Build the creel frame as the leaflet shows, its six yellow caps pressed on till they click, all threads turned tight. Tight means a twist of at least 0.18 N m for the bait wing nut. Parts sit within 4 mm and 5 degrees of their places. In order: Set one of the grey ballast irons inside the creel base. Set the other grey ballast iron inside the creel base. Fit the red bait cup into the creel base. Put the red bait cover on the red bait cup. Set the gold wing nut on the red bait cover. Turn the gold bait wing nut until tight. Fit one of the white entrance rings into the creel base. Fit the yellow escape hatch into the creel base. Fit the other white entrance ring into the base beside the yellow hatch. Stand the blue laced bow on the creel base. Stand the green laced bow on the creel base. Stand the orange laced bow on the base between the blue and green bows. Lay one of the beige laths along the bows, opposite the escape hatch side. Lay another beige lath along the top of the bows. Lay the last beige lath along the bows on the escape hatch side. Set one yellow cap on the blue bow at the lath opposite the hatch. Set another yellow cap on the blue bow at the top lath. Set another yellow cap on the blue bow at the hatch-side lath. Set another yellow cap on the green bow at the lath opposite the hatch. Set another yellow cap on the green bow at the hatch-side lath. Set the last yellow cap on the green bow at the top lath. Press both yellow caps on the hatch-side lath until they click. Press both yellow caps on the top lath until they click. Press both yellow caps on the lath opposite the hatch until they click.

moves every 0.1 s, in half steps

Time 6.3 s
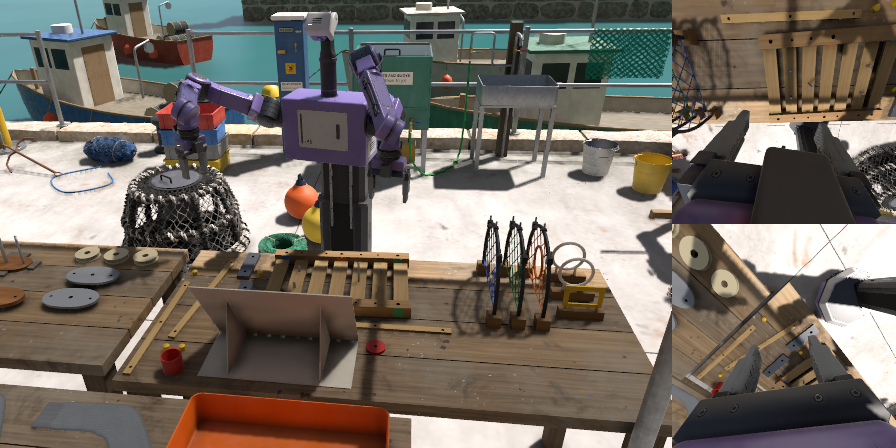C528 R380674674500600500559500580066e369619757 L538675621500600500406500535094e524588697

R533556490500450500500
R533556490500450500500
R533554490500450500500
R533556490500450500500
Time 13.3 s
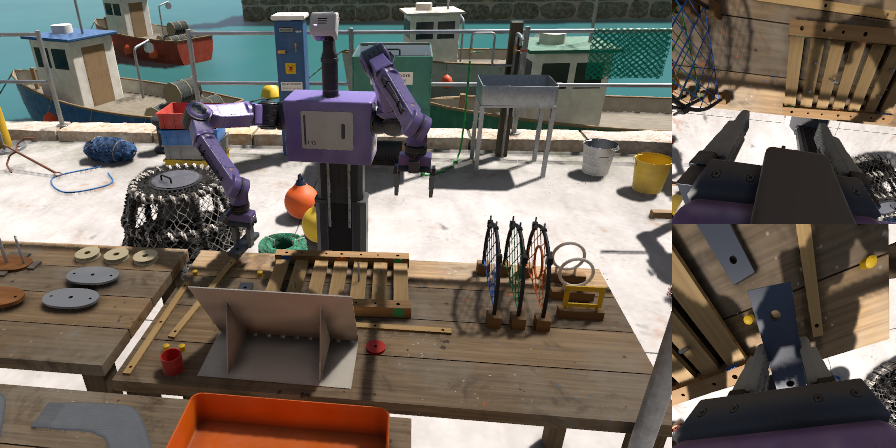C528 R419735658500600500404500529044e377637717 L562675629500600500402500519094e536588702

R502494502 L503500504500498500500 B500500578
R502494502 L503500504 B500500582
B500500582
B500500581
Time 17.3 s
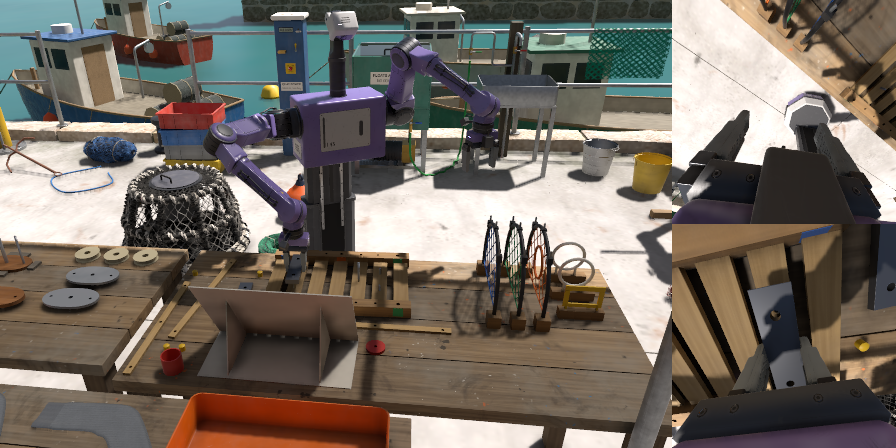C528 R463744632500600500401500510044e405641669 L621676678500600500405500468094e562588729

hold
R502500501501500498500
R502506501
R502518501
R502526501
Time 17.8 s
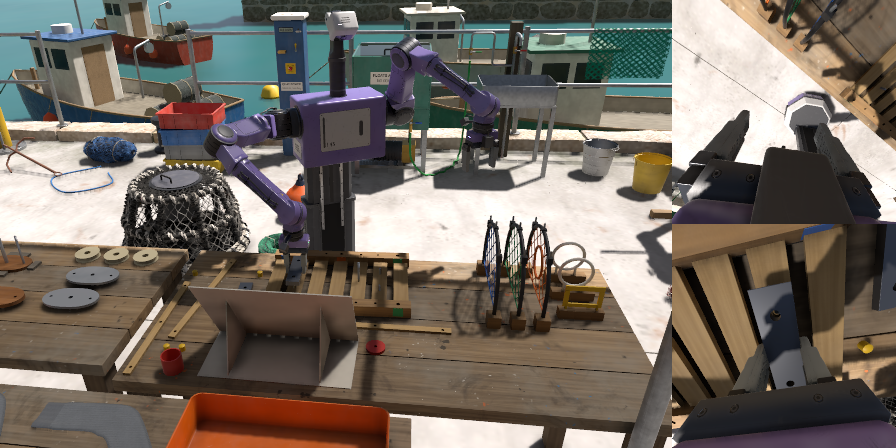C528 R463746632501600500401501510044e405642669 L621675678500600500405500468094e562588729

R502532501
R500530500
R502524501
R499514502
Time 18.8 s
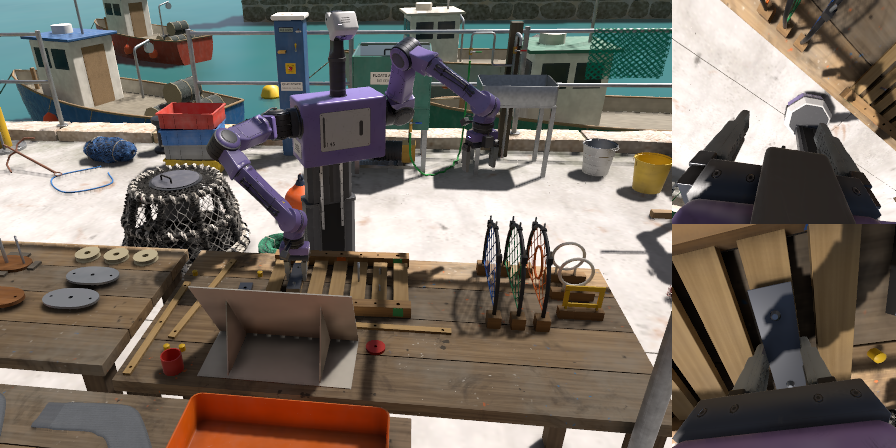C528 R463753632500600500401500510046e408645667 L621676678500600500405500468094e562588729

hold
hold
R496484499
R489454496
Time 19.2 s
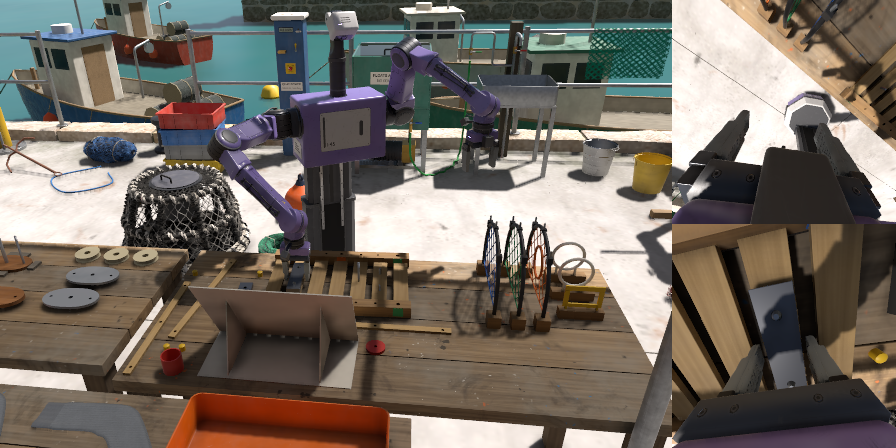C528 R464753632500600500401500510060e408645667 L621676678500600500405500468094e562588729

R465436486
R429440472500498500500
R398458457500496500500
R381476447
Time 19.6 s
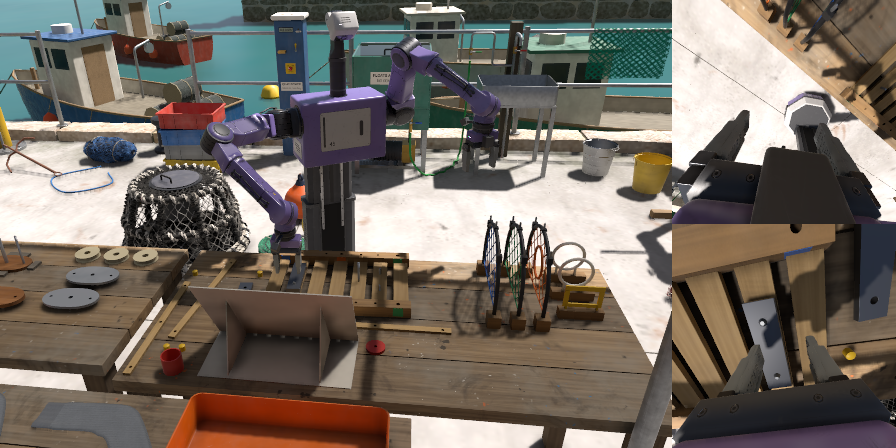C528 R455743628501600500400501509060e401641673 L621676679500600500405500468094e562588729

R375488445502496501500
R373494444502496501500
R377496445500494500500
R378498448
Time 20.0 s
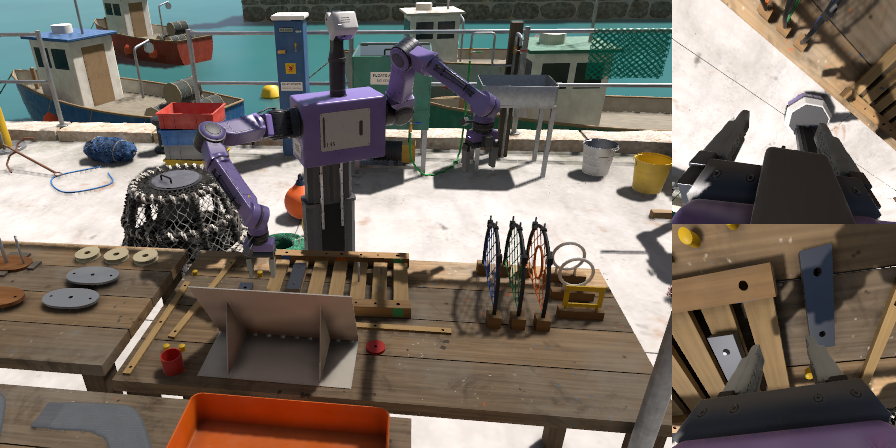C528 R434741619501600501400501507060e394642678 L621675678500600500405500468094e562588729

R397510456499496502500
R426528469
R458536481
hold
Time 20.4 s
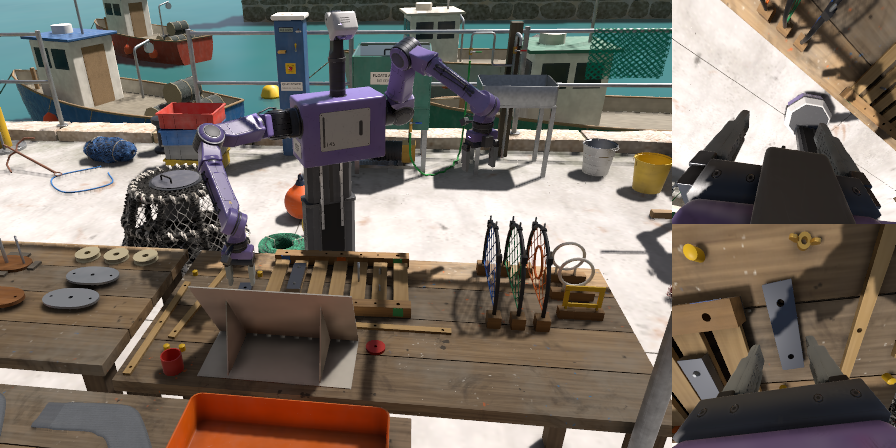C528 R420745613501600501400501505060e394644678 L621675678500600500405500468094e562588729

hold
hold
hold
R500500500
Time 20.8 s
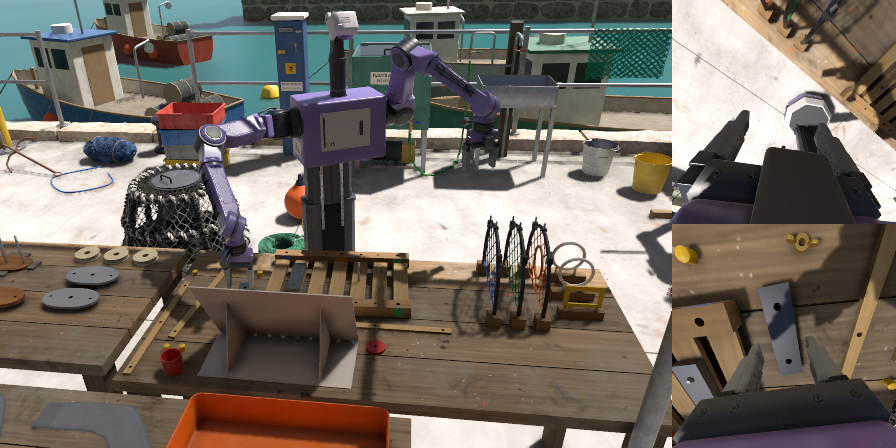C528 R419746612500600500400500505060e394645678 L621675678500600500405500468094e562588729

R500506500500500500506
R501528498
R501552498
R500568500
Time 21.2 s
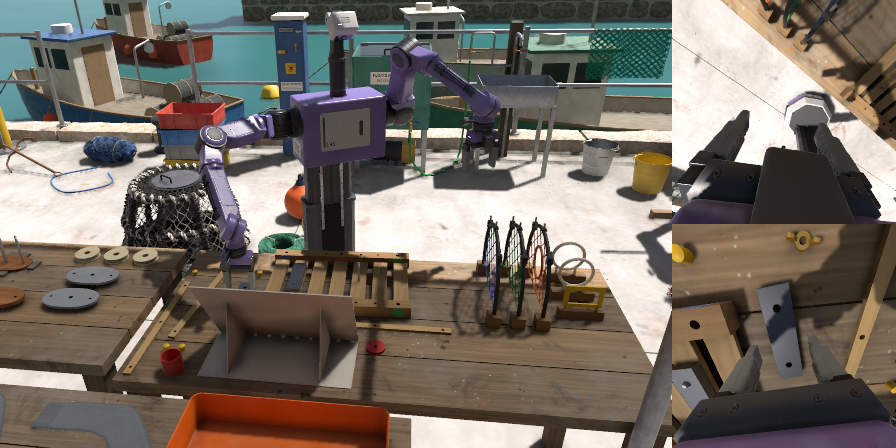C528 R419750612500600501400500505066e396646676 L621675678500600500405500468094e562588729

R501568498497500501500
R500548500
hold
hold
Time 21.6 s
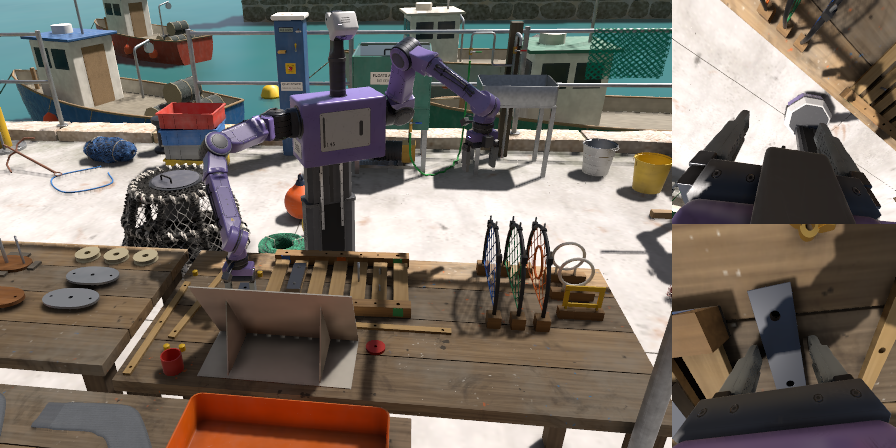C528 R419759612500600500400500505066e399650674 L621675678500600500405500468094e562588729

hold
hold
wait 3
R501500498
hold
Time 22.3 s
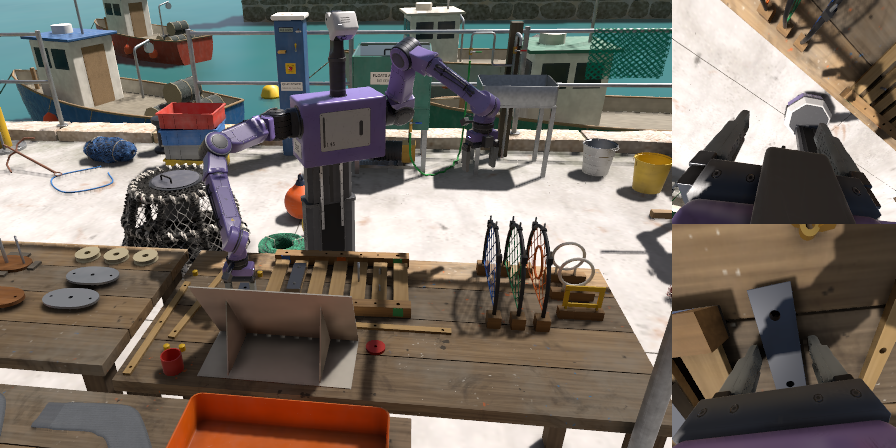C528 R419759612500600500400500505066e399650674 L621675678500600500405500468094e562588729

hold
hold
R500500500500500500460
R500500500500500500460
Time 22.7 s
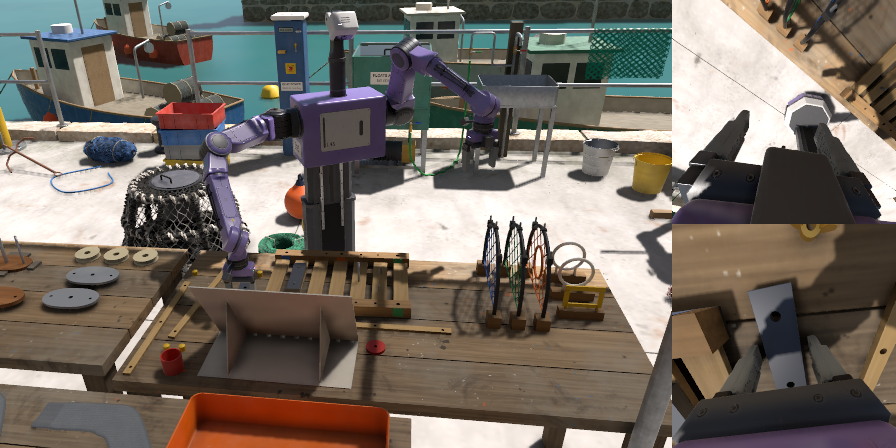C528 R419759612500600500400500505051e399650673 L621675678500600500405500468094e562588729

R500500500500500500460
R500500500500500500490
R500494500500500500490
R503464503500500500490
R513430506
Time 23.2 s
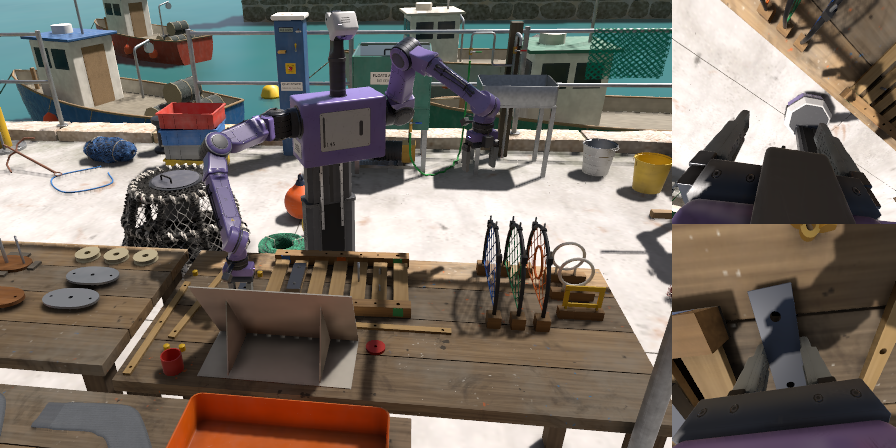C528 R419758612500600500400500505044e399650674 L621676678500600500405500468094e562588729

R547408518
R581402534
R609408547
R620414551500502500500
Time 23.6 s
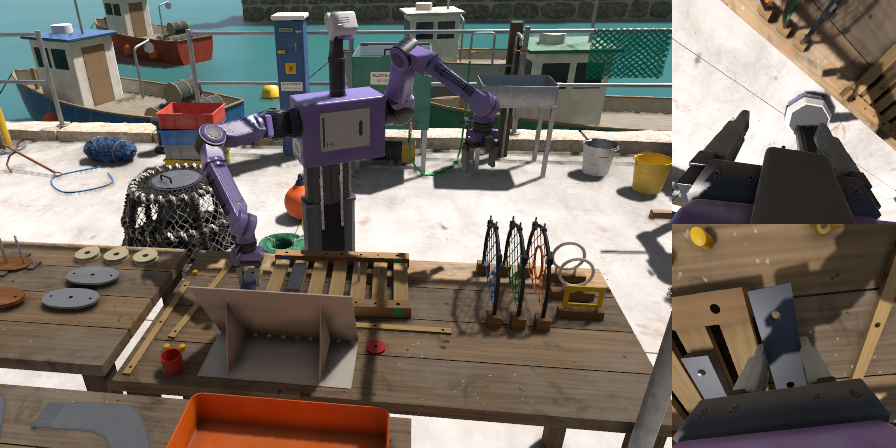C528 R429745616500600499400500505044e395643678 L620675678500600500405500468094e562588729

R622420552
R622424550
R622428550
R627432550501502498500
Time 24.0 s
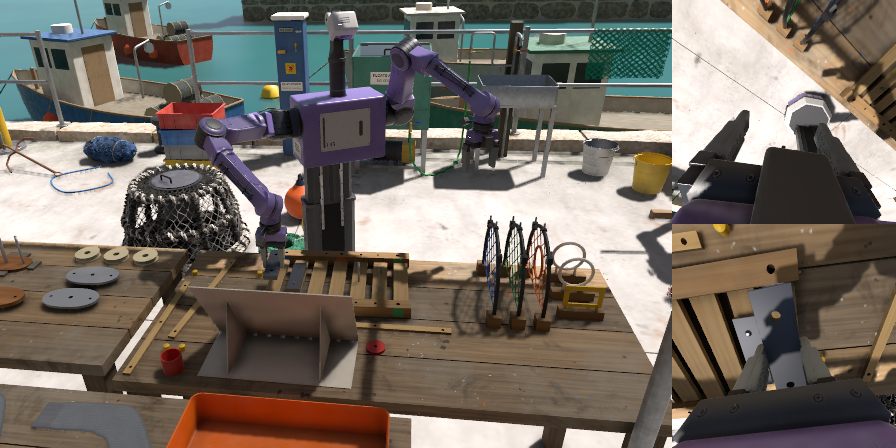C528 R449733624500600500400500506044e396638677 L621675678500600500405500468094e562588729

R630440546
R636450542
R640464537500502500500
R643476534
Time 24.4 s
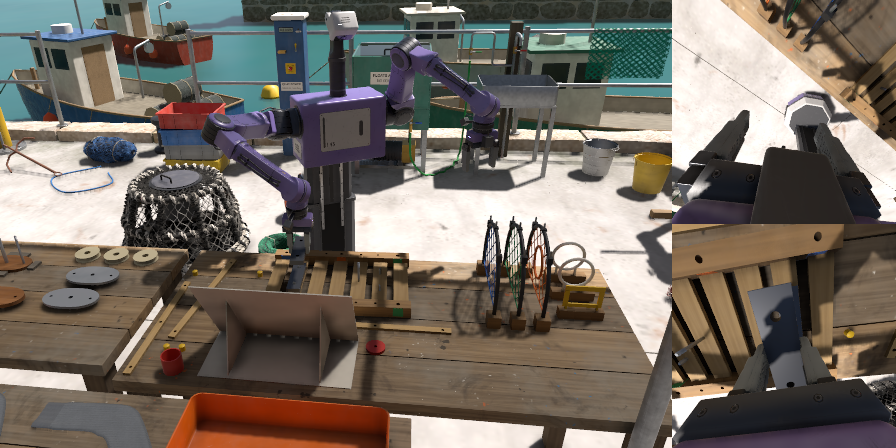C528 R470725631500600500400500507044e406633670 L621675678500600500405500468094e562588729

R644486530
R645490528
R647492529499502497500
R645494526
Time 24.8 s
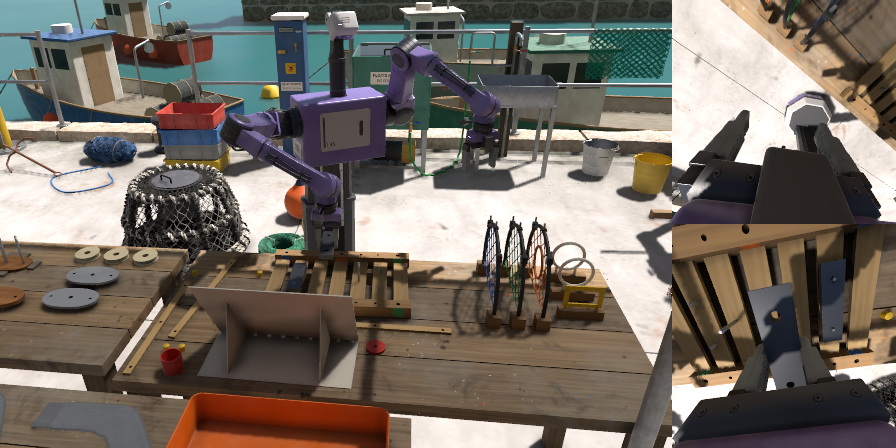C528 R493724636499600500400499508044e423631662 L621676678500600500405500468094e562588729

R646502518
R642512504
R634530480498502499500
R619548456
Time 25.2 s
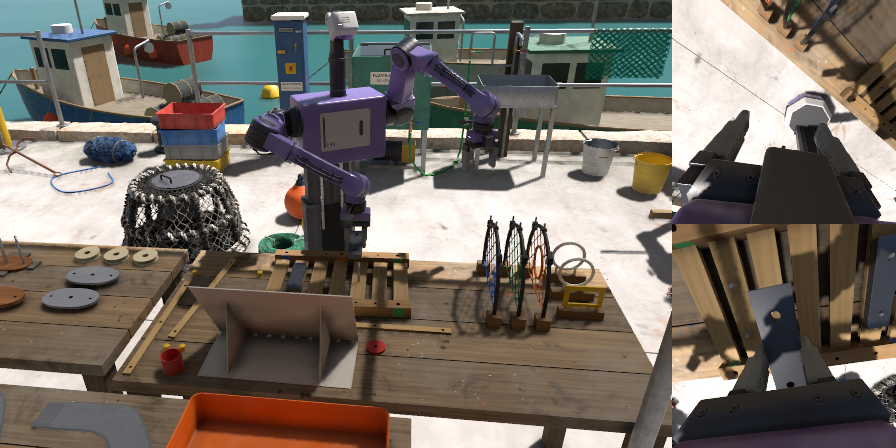C528 R516726637500600500400500509044e444635658 L621675678500600500405500468094e562588729

R598566434
R580574428
R554574440
R533566460
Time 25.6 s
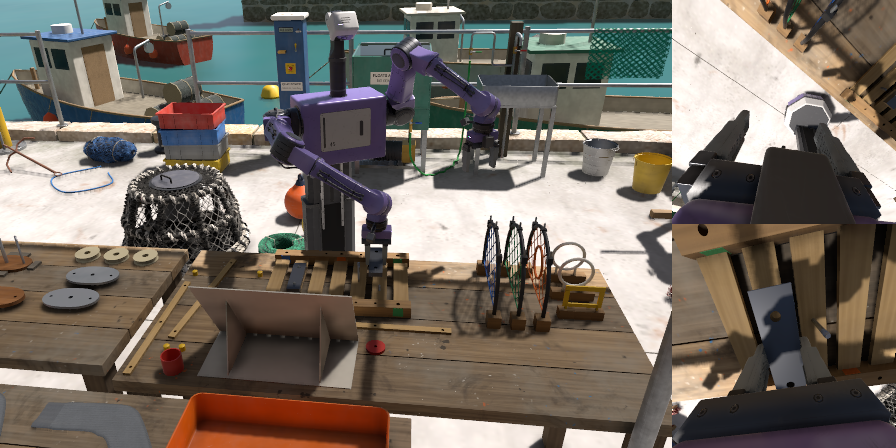C528 R531739627499600500400499510044e462647659 L621676678500600500405500468094e562588729

R513542479
R503518491
hold
R498496499
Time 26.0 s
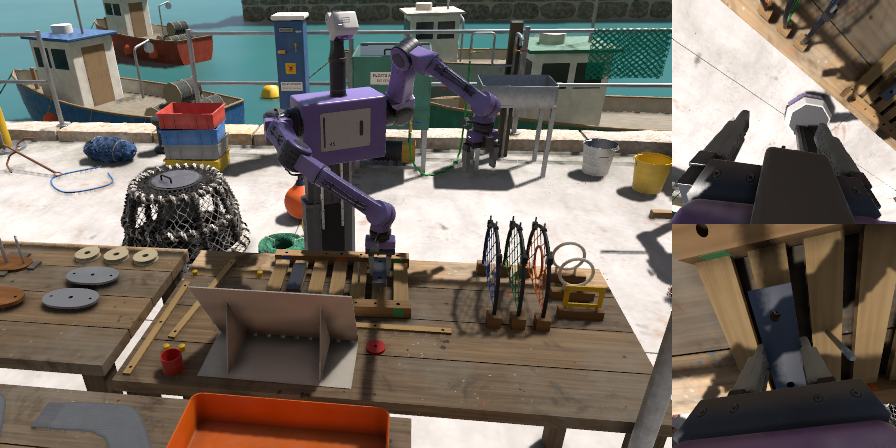C528 R533745625500600499400500510044e466653660 L621676678500600500405500468094e562588729

R498494499500502500500
hold
R500494500
R500496500
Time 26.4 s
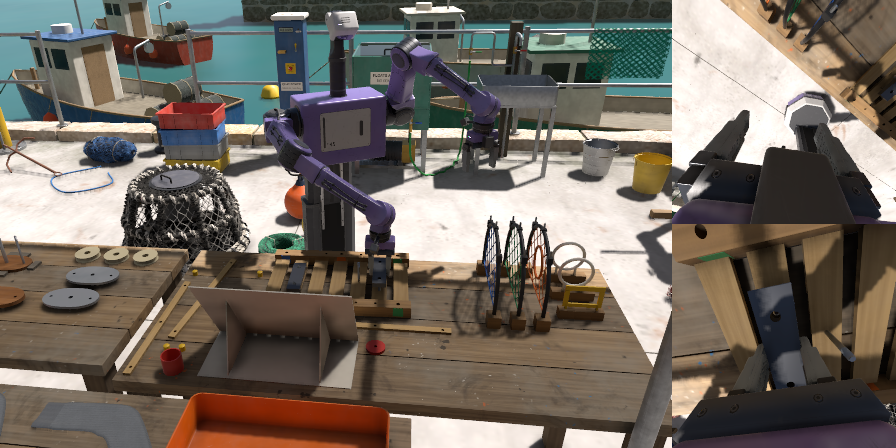C528 R533745624500600499401500510044e466653660 L621676678500600500405500468094e562588729

R502502501502502501500
R500508500
R500514500
R500520500
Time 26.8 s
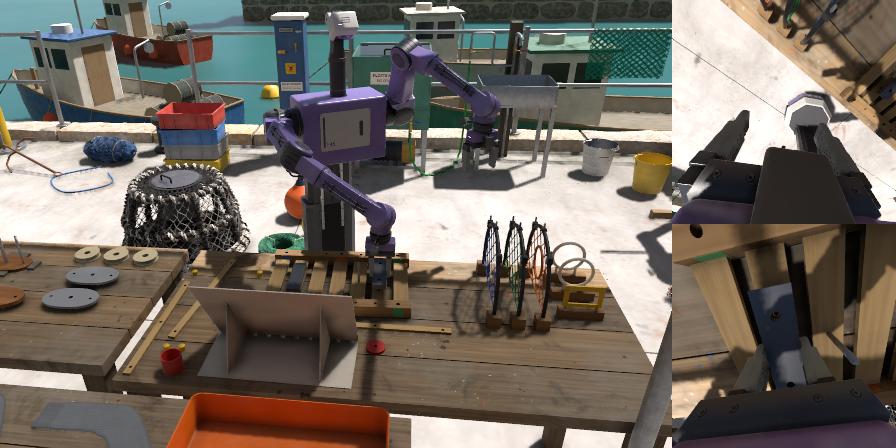C528 R533747624500600500401500511044e467654660 L621676678500600500405500468094e562588729

R499524502
R499524502
R500522500
R500516500
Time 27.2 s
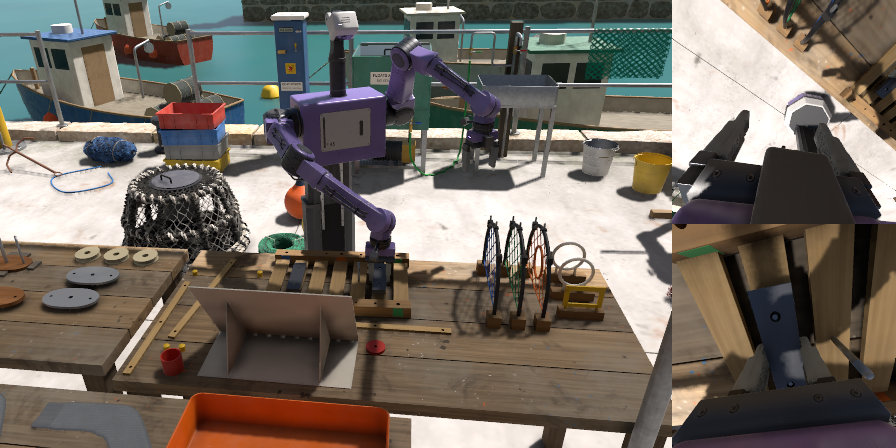C528 R533751624500600500401500511044e468658661 L621676678500600500405500468094e562588729

R500508500
hold
hold
hold
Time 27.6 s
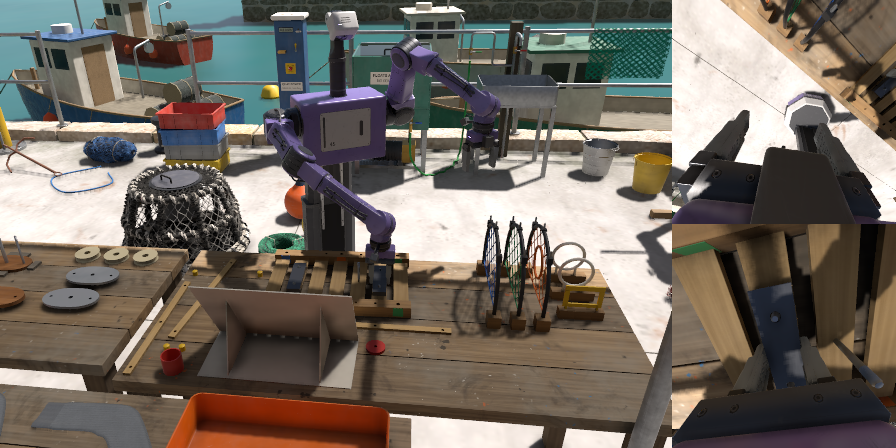C528 R533753624500600500401500511044e468659661 L621676678500600500405500468094e562588729

R500500500500500500516
hold
hold
hold
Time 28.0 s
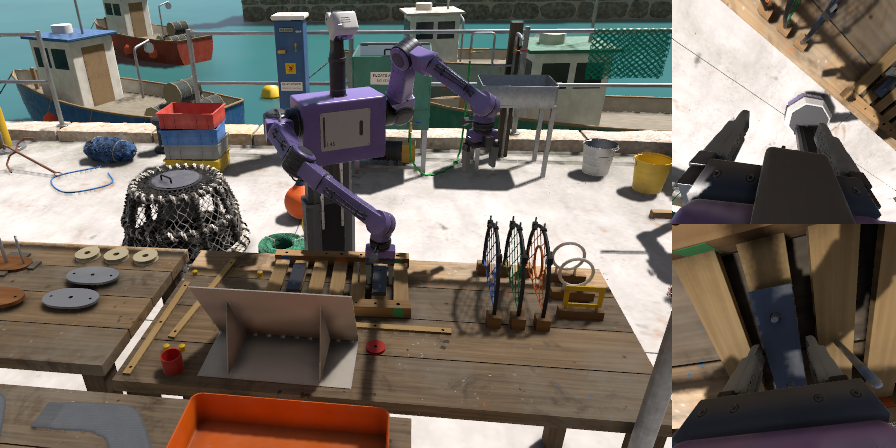C528 R533753624500600500401500511060e469659661 L621675678500600500405500468094e562588729

R499496502
R499468502500502500500
R497432501500506500500
R494396498503518499500
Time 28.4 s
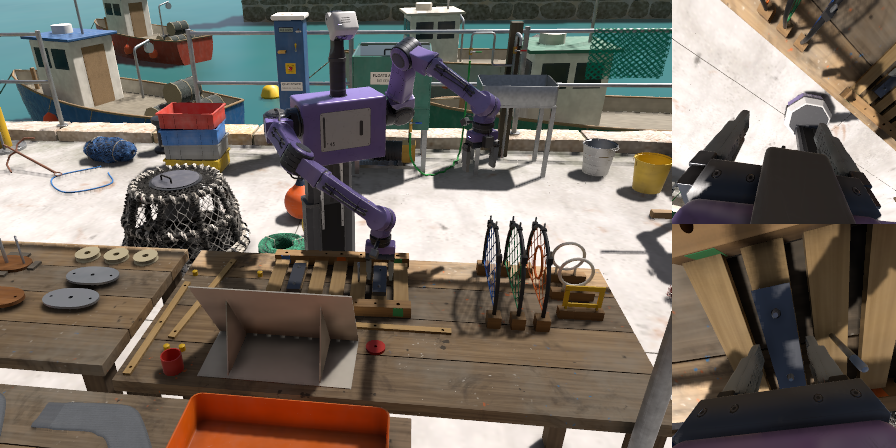C528 R533747624500600500401500513060e467656660 L621676678500600500405500468094e562588729

R486378497504530499500
R465376492507540498500
R444382485507544498500
R427388479507546498500
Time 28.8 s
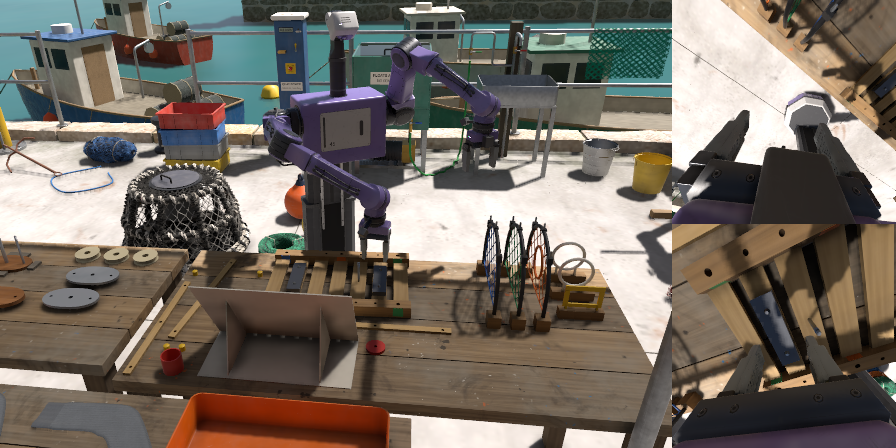C528 R527727623502600502406501534060e458644658 L621676678500600500405500468094e562588729

R419392477507546498500
R415392477507544498500
R415392477507544498500
R417394478508544496500
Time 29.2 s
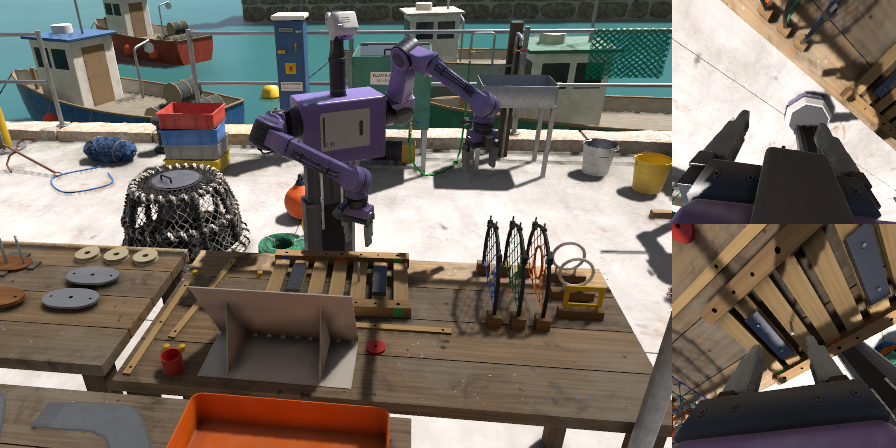C528 R514709619504600505417501556060e444633658 L621675678500600500405500468094e562588729

R421398477508544496500
R429410480508540496500
R441424482505532498500
R461452489504520499500
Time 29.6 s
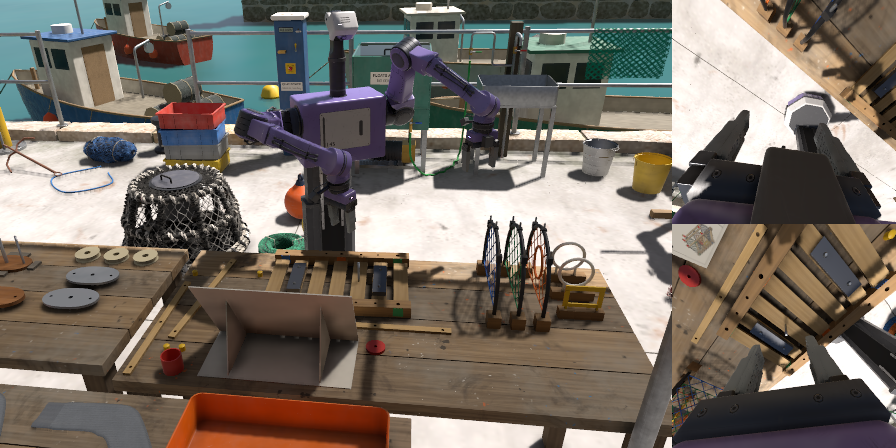C528 R502695615508599507431500573060e433627661 L621675678500600500405500468094e562588729

R480476495502510501500
hold
hold
hold
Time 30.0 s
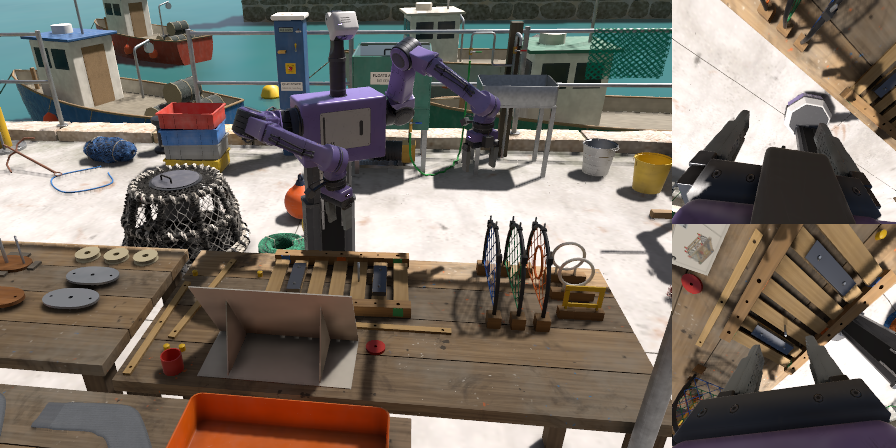C528 R501693615508599507433500574060e431626662 L621676678500600500405500468094e562588729

hold
B503500499
B510500496
R501500498 B522500491
B535500486
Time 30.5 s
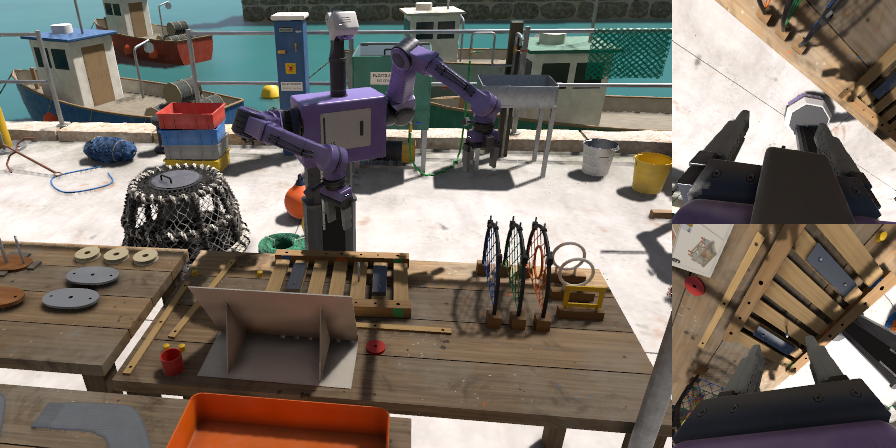C528 R500692613508599507434500575060e431626659 L621675675500600499405500469094e563588724

B546499481
B555499477
R498504493 B562498475
B567498474
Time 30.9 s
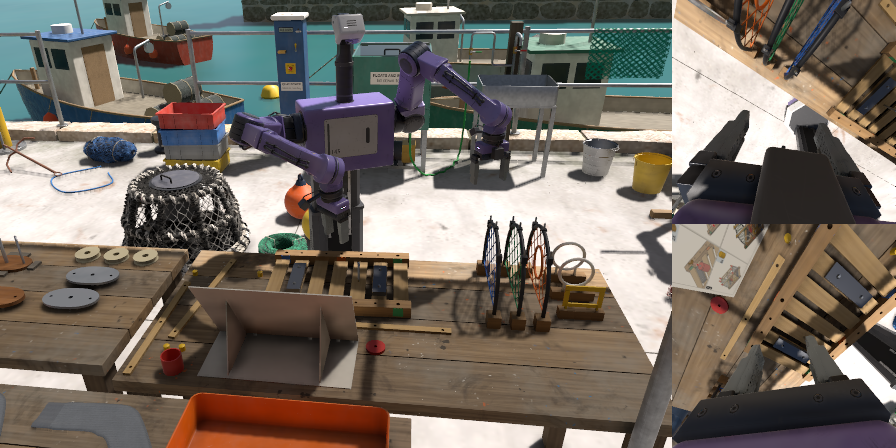C528 R498693591508599507439500579060e431626643 L622676646500600500403500474094e567588700

B569498473
L499500498 B570498474
B568498474
B564498475
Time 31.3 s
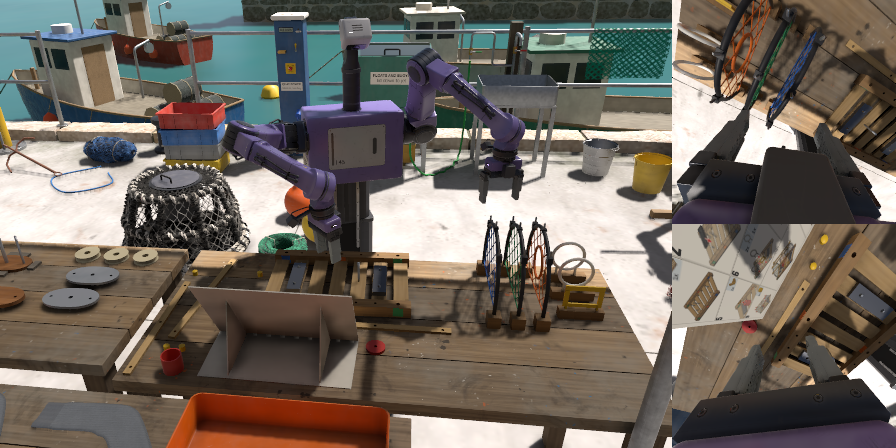C528 R492693565509599506445500584060e430626622 L620676610500600500402500482094e569588668

B557499478
L499496506 B549499481
R501496506 B539499484
B528500489
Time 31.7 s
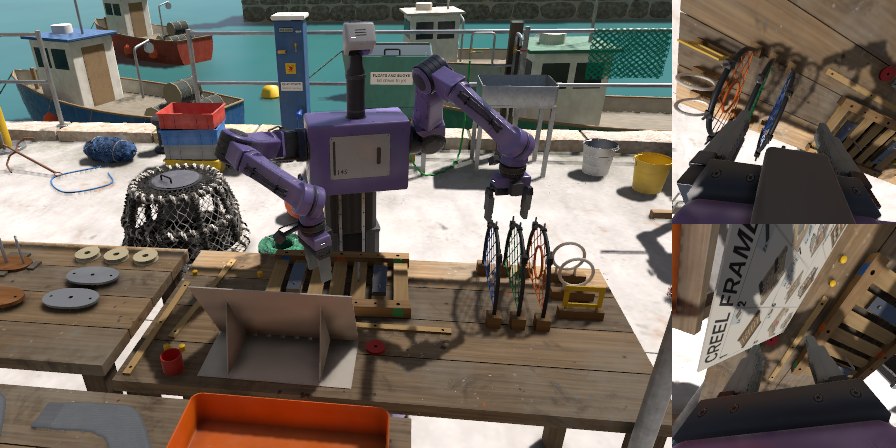C528 R486693545509599506450499587060e428626606 L617676582500600501401500488094e570588645

B515500495
hold
hold
hold
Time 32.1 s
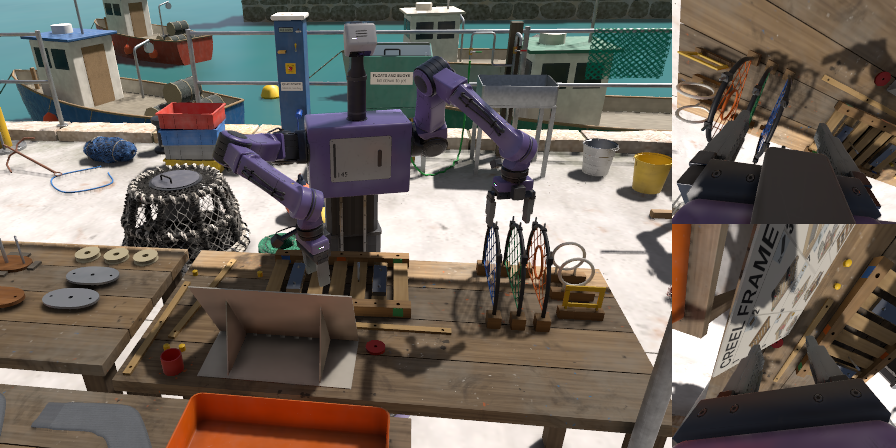C528 R486693542509599506451500587060e428626603 L616676578500600500401500489094e570588640

hold
hold
L500502496
hold
